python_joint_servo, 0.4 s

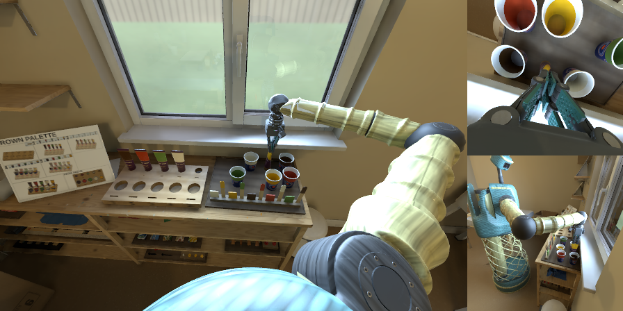R joints 108 91 68 110 88 87 -124, 566 -621 169, 0 -1 -100, 60 80 -1, 2. Torso joints 667. Base. Head -37 42. Camera 117 -51 742, 60 -44 -67, -60 -80 0
arm.servo_j([1.884, 1.580, 1.193, 1.913, 1.541, 1.515, -2.163])
arm.gripper.move(0.002)
torso.move(0.667)
base.move(0.000, 0.000, 0.000)
head.move(-0.639, 0.732)

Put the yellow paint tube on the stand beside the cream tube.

arm.servo_j([1.953, 1.568, 1.241, 1.919, 1.581, 1.623, -2.147])
arm.gripper.move(0.000)
